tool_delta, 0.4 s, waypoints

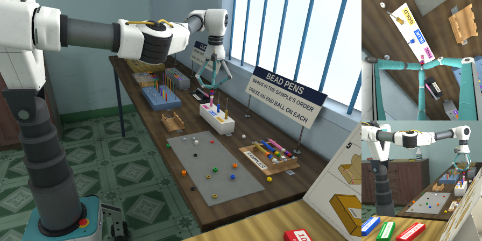R 136 397 1024, 0 100 0, -78 0 63, 7, tips 0 -8 168, 9 6 168, -9 5 168. Base. Camera 506, 0 46 89, 100 0 0

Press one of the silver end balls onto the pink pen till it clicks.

R500500498500500500493t500502497i497498497m504498497
